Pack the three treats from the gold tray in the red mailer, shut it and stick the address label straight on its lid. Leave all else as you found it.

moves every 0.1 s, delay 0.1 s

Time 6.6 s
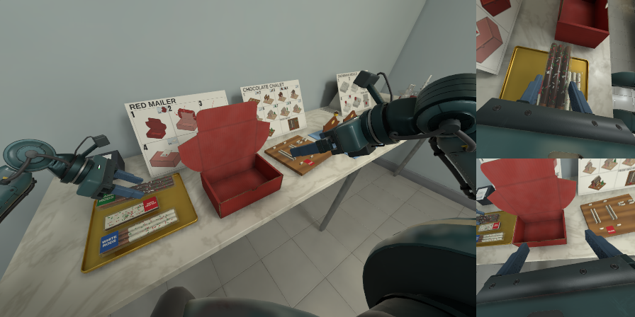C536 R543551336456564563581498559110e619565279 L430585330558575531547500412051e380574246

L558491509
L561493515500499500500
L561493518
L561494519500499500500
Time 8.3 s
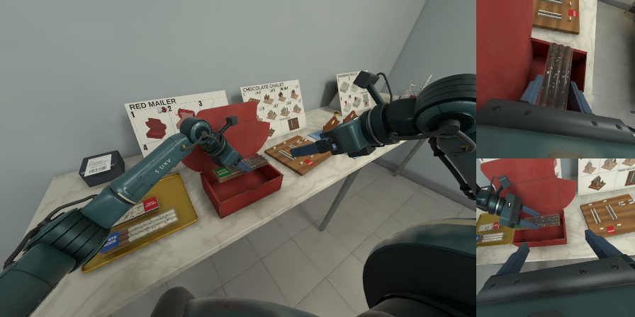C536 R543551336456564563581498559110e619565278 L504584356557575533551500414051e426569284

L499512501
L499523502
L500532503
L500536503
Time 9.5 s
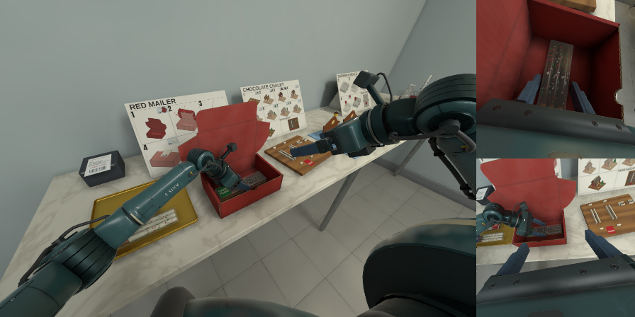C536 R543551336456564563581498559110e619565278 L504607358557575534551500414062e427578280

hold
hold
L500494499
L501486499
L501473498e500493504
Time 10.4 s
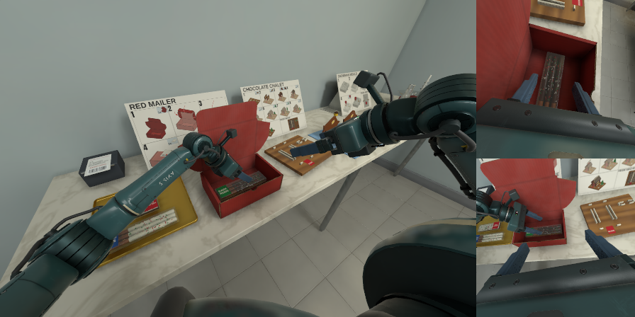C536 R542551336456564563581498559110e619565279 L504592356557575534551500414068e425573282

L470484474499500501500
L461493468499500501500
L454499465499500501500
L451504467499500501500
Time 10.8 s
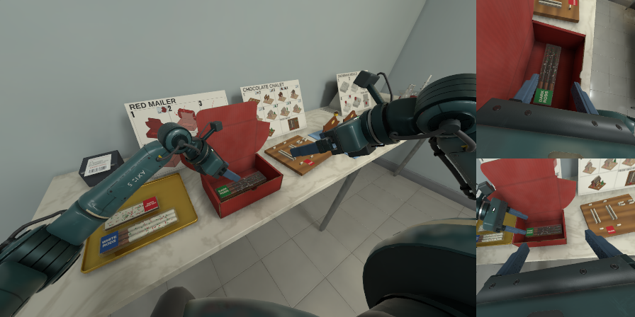C536 R542551336456564563581498559110e619565278 L491584345556576534551501414065e412573277

L449507470499500501500
L447509472498500501500e464509463
L447510473498500501500e466507460
L447511474499500501500
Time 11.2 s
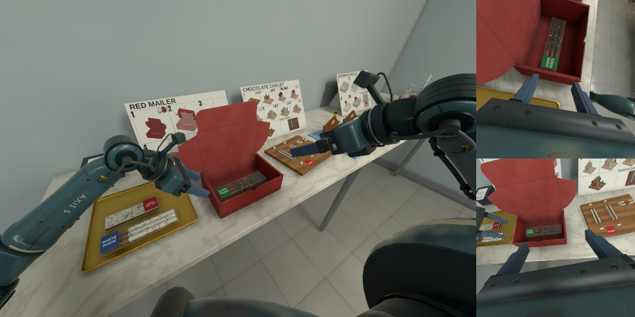C536 R543551336456564563581498559110e619565278 L469586332555577533552500414065e394577263

L447511475499500501500
L446510474499500502500
L447510474
L449510476499500501500
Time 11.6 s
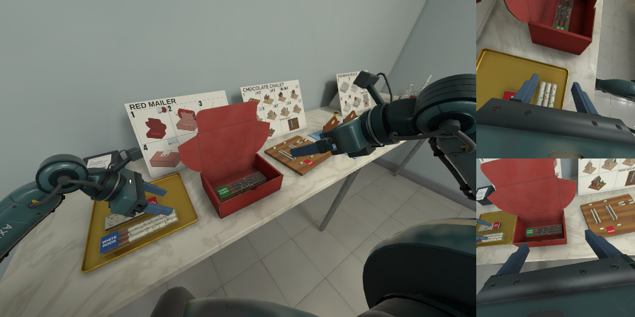C536 R543551336456564563581498559110e619565278 L446590321553578533552501415065e380577243

L454509478
L466506484
L478504490499500501500
L490502496
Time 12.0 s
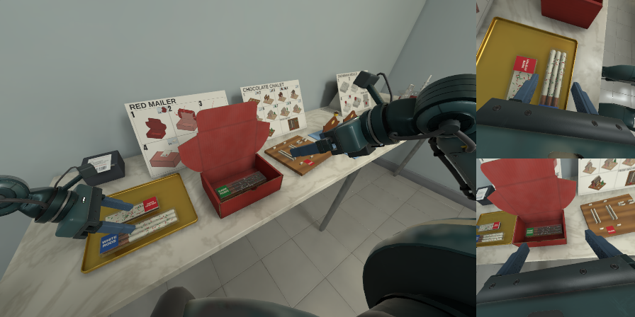C536 R543551336456564563581498559110e619565279 L426593311552579533552500415065e372572226

hold
hold
L500500500
L500501500
L502507502
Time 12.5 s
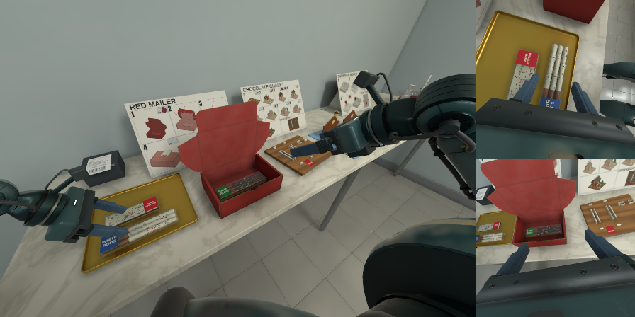C536 R543551336456564563581498559110e619565278 L424594310552579532552500415065e371571224

L506515504
L509522506
L510526507
L510523506
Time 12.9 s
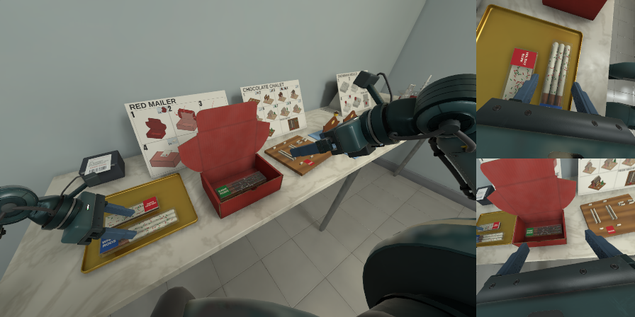C536 R543551336456564563581498559110e619565278 L427601312552579532552500415065e373574225

L509518505
L505511504
L503507502
hold
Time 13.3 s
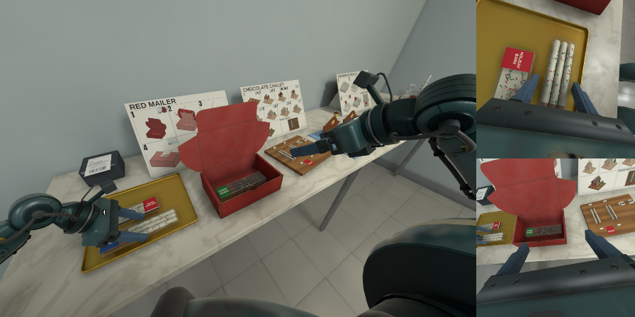C536 R543551336456564563581498559110e619565278 L430608314552579532552500415065e375578227

L501501500
L500500500500501500481
hold
hold
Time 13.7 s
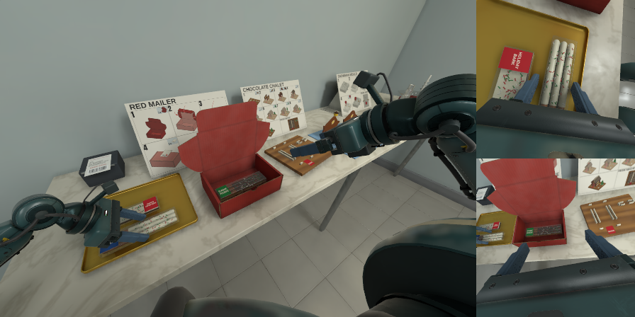C536 R543551336456564563581498559110e619565278 L430609314552579532552500414059e376579227

hold
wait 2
L500500500500499500492
hold
L500500500500500500500
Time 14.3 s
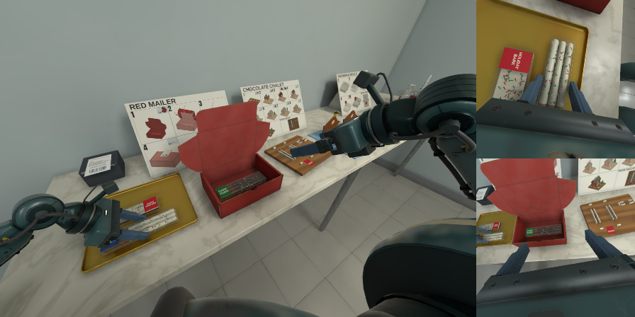C536 R543551336456564563581498559110e619565278 L430609314552579532552500415051e376579227

hold
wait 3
L500493500
L501485500
L506474502
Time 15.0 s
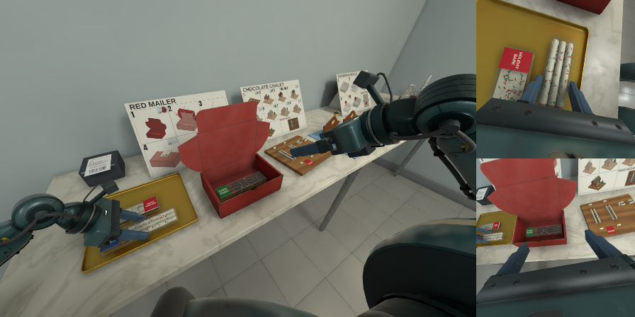C536 R543551336456564563581498559110e619565278 L430608314552579532552500415051e375578227

L514467505
L529465510
L544466515
L551468518
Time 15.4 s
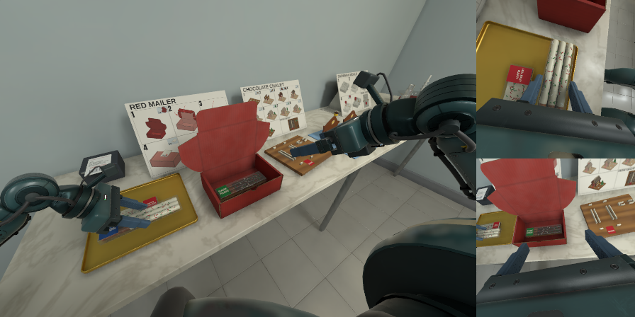C536 R543551336456564563581498559110e619565279 L437595317552579532552500415051e376576235

L553470519501501499500
L553474522
L553479525
L553488529500500500500
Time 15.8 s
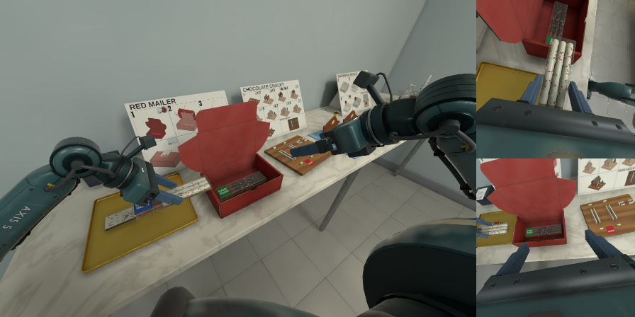C536 R543551336456564563581498559110e619565279 L460582325552579531551500414051e387574257

L552497533
L550505537
L550511539e547497529
L549513539501500499500e549497525
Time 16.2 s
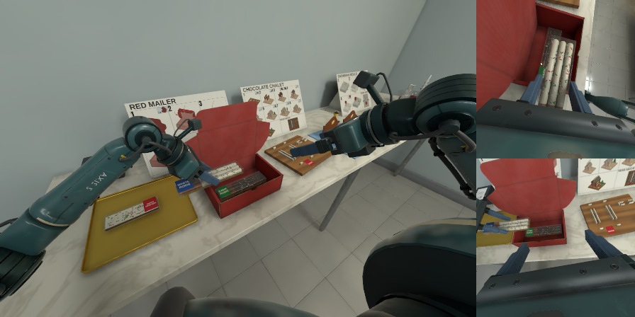C536 R543551336456564563581498558110e619565278 L483580339552580531551500414051e405570275

L545512537
L533509528
L520506518
L509503509
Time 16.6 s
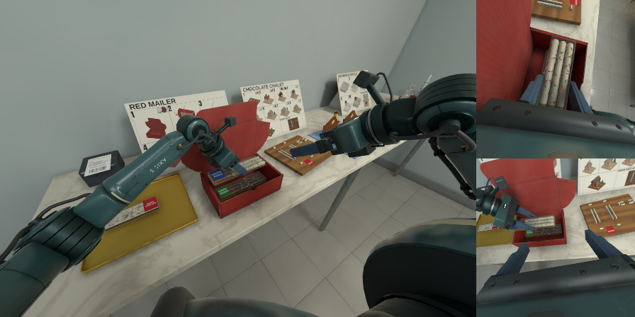C536 R542551336456564563581498558110e619564278 L502584353552579531551500414051e424567285

L502502503500500500500
hold
L499500500
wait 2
L499504501
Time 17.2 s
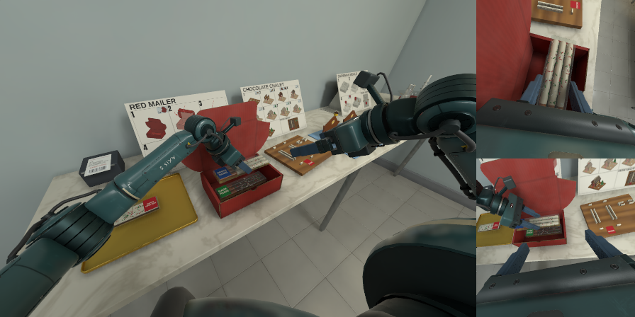C536 R543551336456564563581498559110e619565278 L504585356552579531551500414051e427566286

L499510501
L498520501
L498527502
L498528502
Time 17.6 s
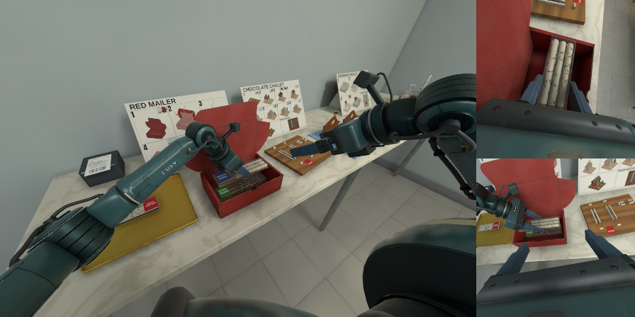C536 R543551336456564563581498559110e619565279 L504591356552579531551500414051e427568285

L498526501
L499521501
L499514501
L500508500
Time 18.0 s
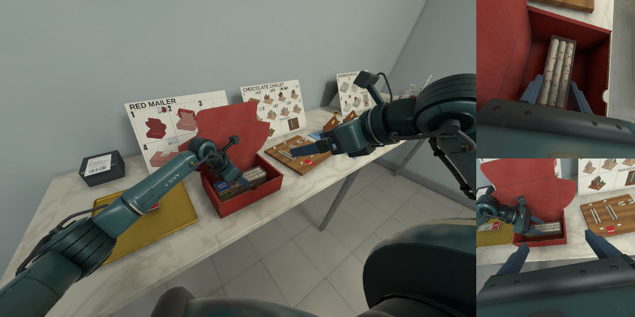C536 R543551336456564563581498559110e619565278 L503602357552579531551500414051e427573283

L500505499500500500517
hold
hold
hold
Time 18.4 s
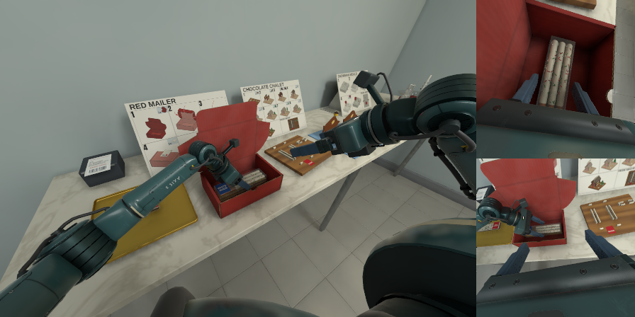C536 R543551336456564563581498559110e619565279 L503603357552579531550500414068e427574282

hold
hold
L500494500
L501485499
L501473497
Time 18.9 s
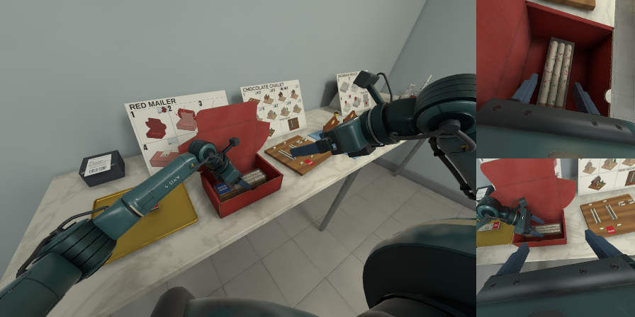C536 R543551336456564563581498559110e619565278 L503601357553579531551500414068e427574282

L498465494500500500503
L490465488e487492500
L480472481
L468483472500499499500
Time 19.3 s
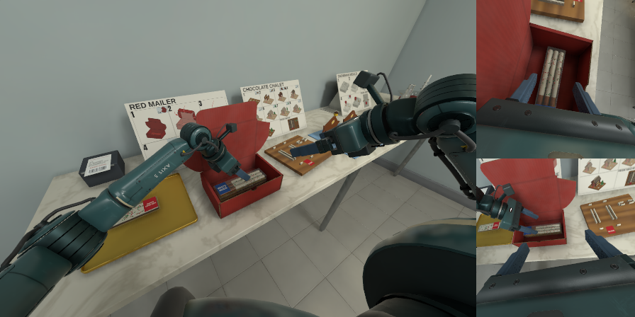C536 R542551336456564563581498559110e619565278 L500588353553579531551501414071e424569284

L458492466
L452498465
L450501468500500500500
L447503473500499500500
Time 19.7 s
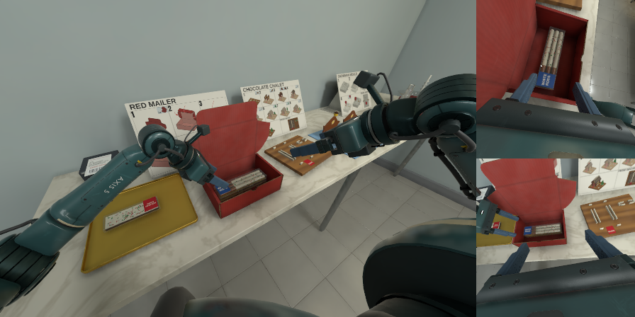C536 R543551336456564563581498559110e619565278 L482584339553578533552500415071e406573275

L444506479e463508463
L442508485
L441510489
L439510491500500499500
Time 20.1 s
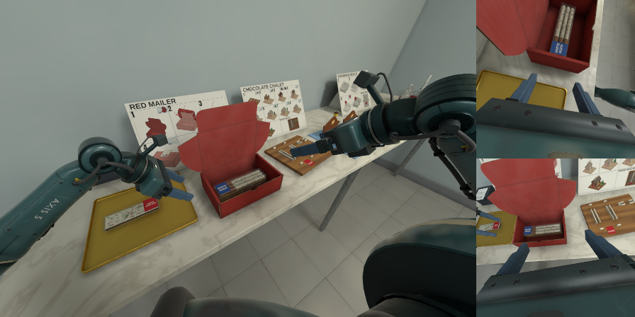C536 R543551336456564563581498559110e619565278 L457586331553578533553501415071e389576259

L439510492
L440510492
L441510491
L442509491
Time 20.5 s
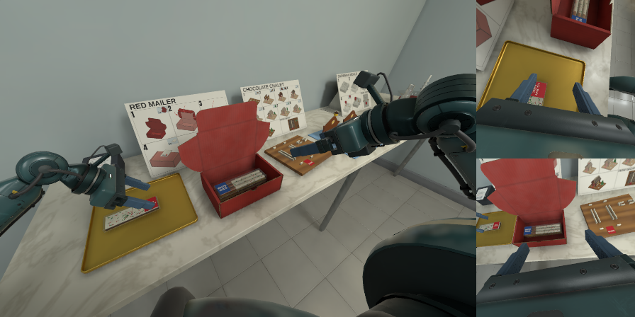C536 R543551336456564563581498559110e619565278 L431591327554577534553500415071e379574243

L446508493
L461506495
L476504497500499500500
L489502498
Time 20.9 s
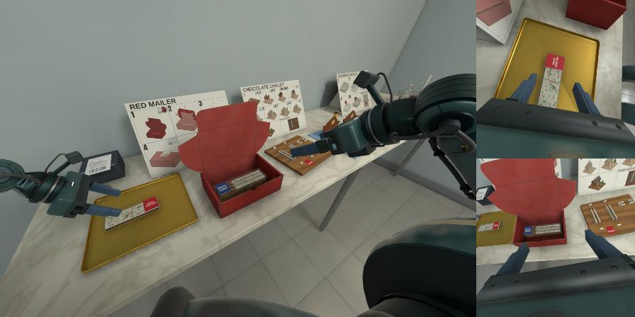C536 R543551336456564563581498559110e619565278 L411594324554577534553500415071e374572234

hold
hold
hold
L503507503
L505515505
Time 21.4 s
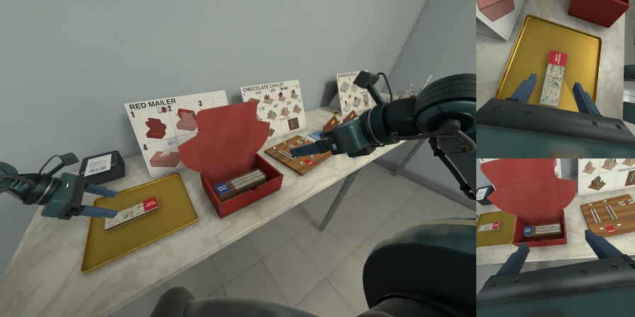C536 R542551336456564563581498559110e619565278 L409594324553577534554500416071e373571232

L508523506
L510527507
L509524507
L507518505
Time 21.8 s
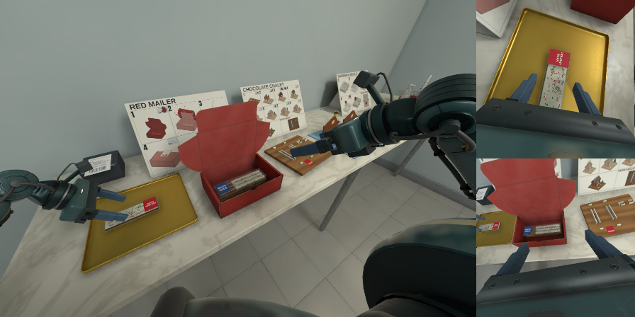C536 R543551336456564563581498559110e619565279 L412603326553577534554500416071e375575234

L506511503
L504507502
hold
hold
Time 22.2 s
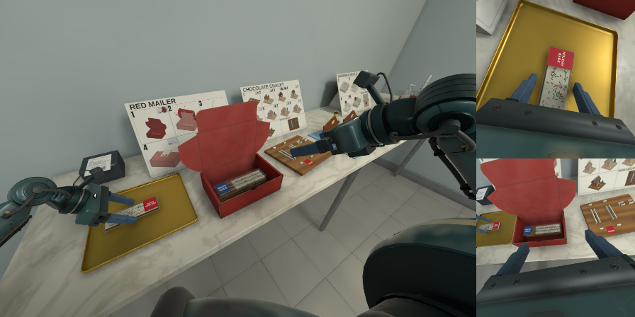C536 R543551336456564563581498559110e619565279 L415609328553577534554500416071e377578235

L500500500500500500478
hold
hold
hold
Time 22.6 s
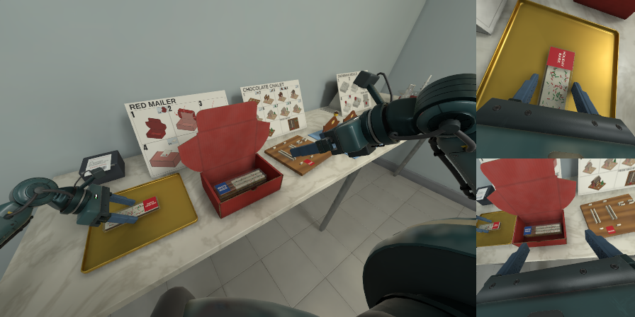C536 R543551336456564563581498559110e619565278 L415609328553577534554500416061e377578235

hold
hold
L500500500500500500492
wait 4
L500493500
L501485500
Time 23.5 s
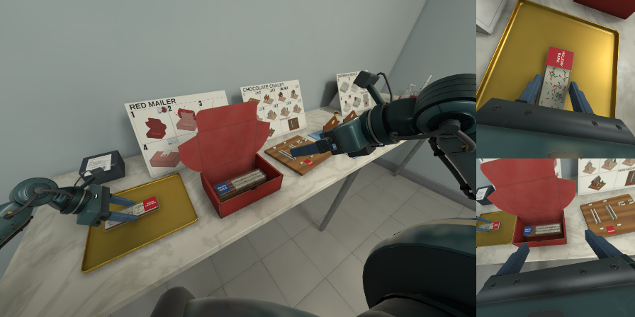C536 R543551336456564563581498559110e619565278 L415609328553577534554500416054e377578235

L505475501
L514470500
L531469500500501500500
L548473500
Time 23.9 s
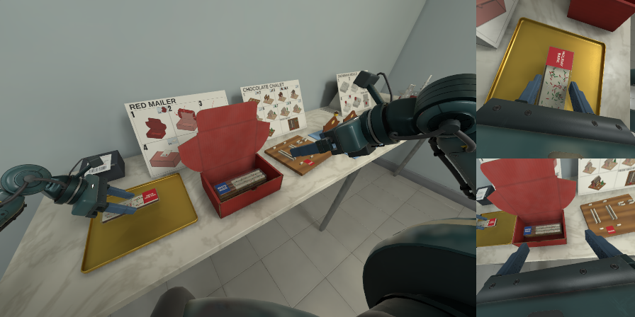C536 R543551336456564563581498559110e619565278 L419598328553578534554500416054e376575237

L557476501500501500500
L559477501
L559477500500501499500e519502532
L559478501
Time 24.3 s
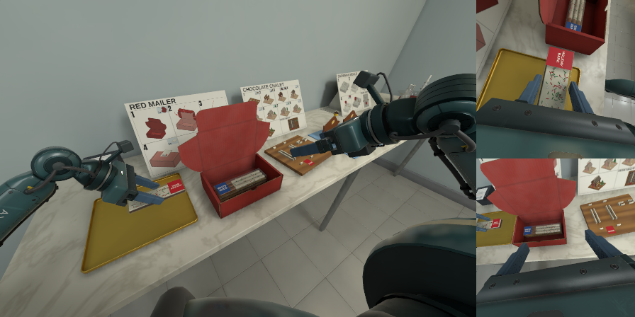C536 R542551336456564563581498559110e619565278 L444587328554578533553500415054e380574247

L558480504500501500500
L557483508
L555490516
L552498524501501499500
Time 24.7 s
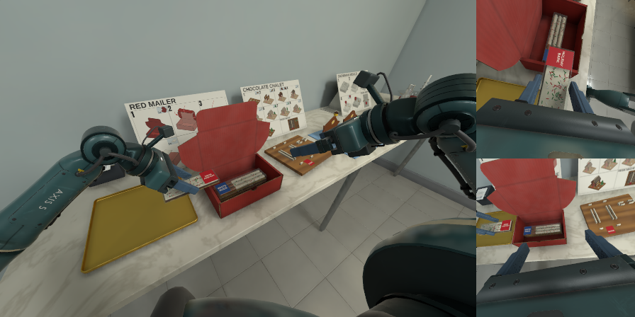C536 R542551336456564563581498559110e619564279 L470579331554578532551500414054e392573263

L550505532
L548509537
L546511539
L542511537
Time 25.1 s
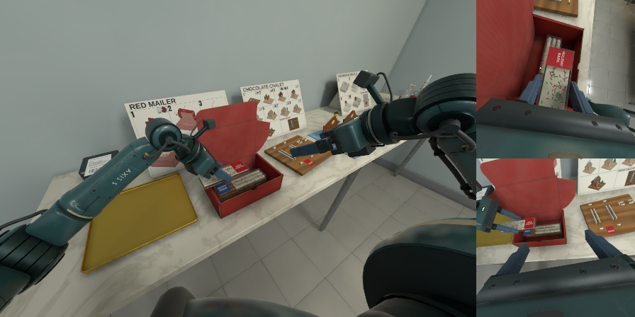C536 R543551336456564563581498558110e619564278 L492582345554578532550500414054e409570278

L531509528
L519506518
L508502509
hold
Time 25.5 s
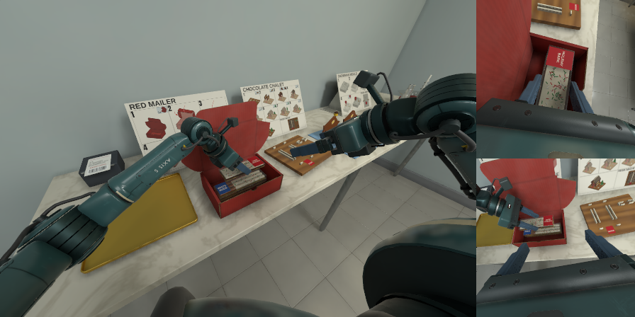C536 R543551336456564563581498559110e619564279 L504585355554578532551500414054e425567285

hold
hold
hold
L499507501
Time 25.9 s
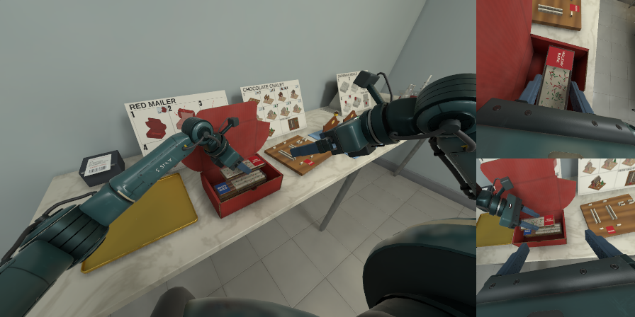C536 R543551336456564563581498559110e619565278 L504585356554577533551501414054e425567285

L498515502
L498523503e503514495
L498526503
L499522502
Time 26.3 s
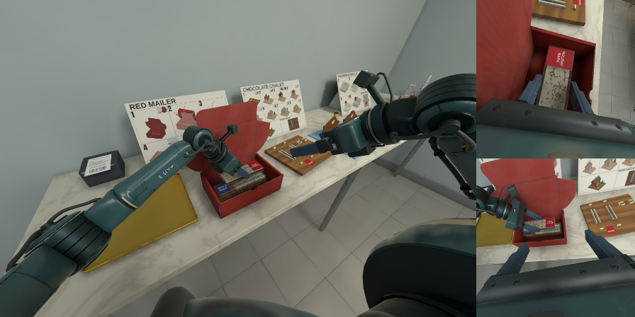C536 R543551336456564563581498559110e619565278 L503593357554577532551500414054e426570284

L498514501
L499508500
L500506500499500500517
hold
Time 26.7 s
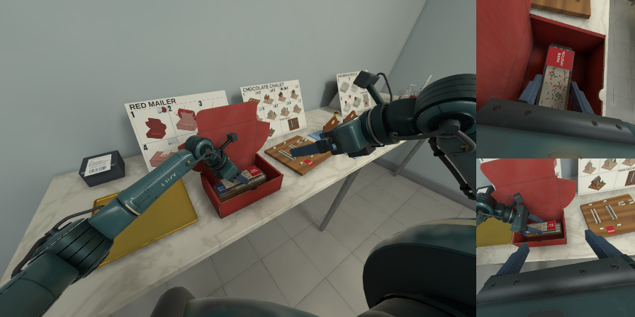C536 R543551336456564563581498559110e619565278 L503598357554577532551501414054e426574282

hold
hold
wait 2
R500498500 L500498500
R500491500e500491500 L500491500e499491500
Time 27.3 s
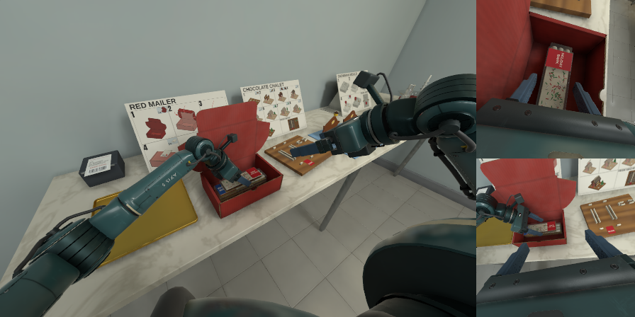C536 R543551336456564563581498559110e619565278 L503599357555578532551500414071e426574282

R500483500e500483500 L500483500e499483500
R500477500e501477501 L500477500e499479500
R500477500e501476501 L500477500e500480500
R500479500e500478500 L500478500e500480500
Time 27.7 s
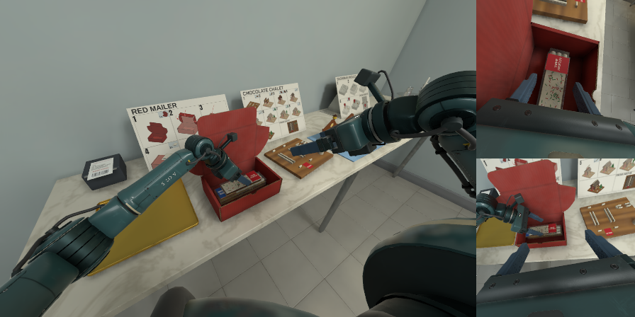C536 R542550336456564563581498559110e619563279 L503598357555577532551500414071e426573283

R500480500e500480500 L500480499e500480500
R500484500e499485499 L500485500e500482499
R500492500e498493498 L500492500e500488498
hold
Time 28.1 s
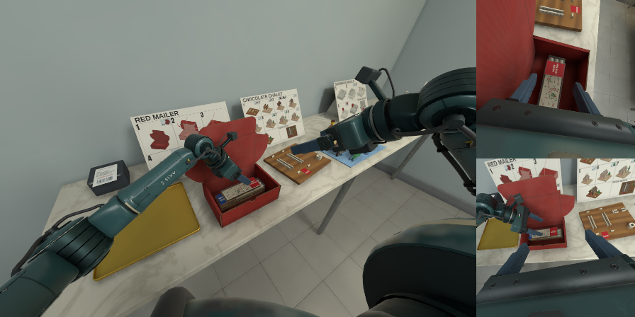C536 R543550336456564563581498559110e619563279 L503597357555578532551500414071e426573283

R500500500
hold
hold
R500504502500497500460 L497493497500501500460
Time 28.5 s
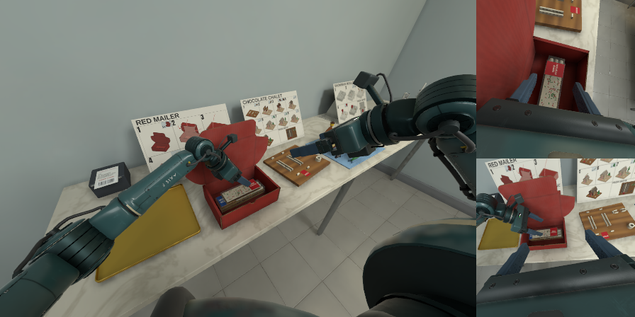C536 R543551336456564563581498559110e619565278 L503599357555578532551500414071e426574282

R501511505499493499460 L494486492500501500460
R501520508498488498460 L489474486500502501460
R501528511497482498460 L485463480500504501500
R503533514497479498460 L482456476500505501500
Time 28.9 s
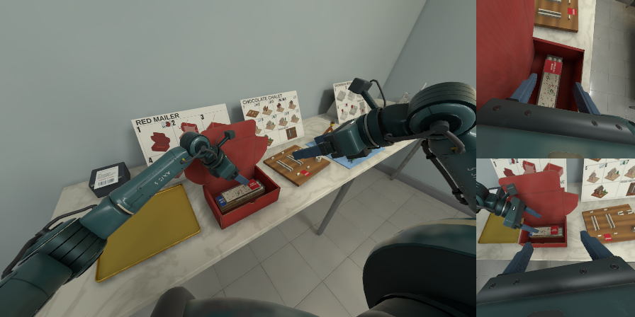C536 R543556338451566557574497567089e618570277 L500593353555578531549500413071e422572282

R504535515497478497460 L480453474499505501463
R504534514497479496460 L481454474499504501500
R503531512498481496466 L483459476499504500500
R503523509499485497500 L487469482499504500500
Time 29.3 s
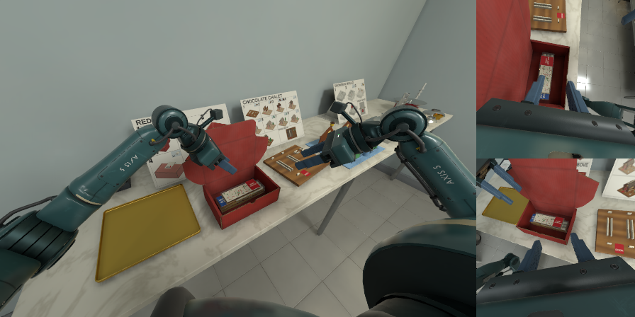C536 R544571344439570536550499587053e616575275 L492573343555579528544501410038e413565281

R502514506500491499500 L492481490
R501506503500496499500 L497491495
hold
hold
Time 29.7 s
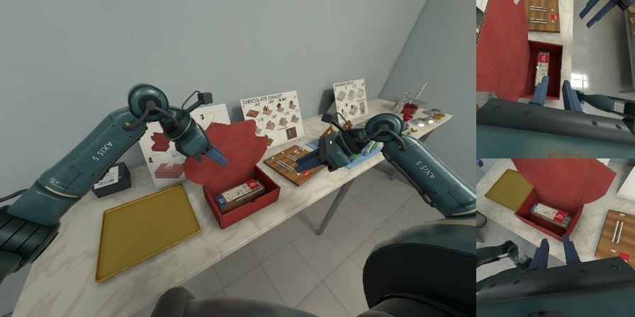C536 R545579347436572525535499594028e616574277 L488564337556579525541500409028e409561281

hold
hold
B499498502
B499493504
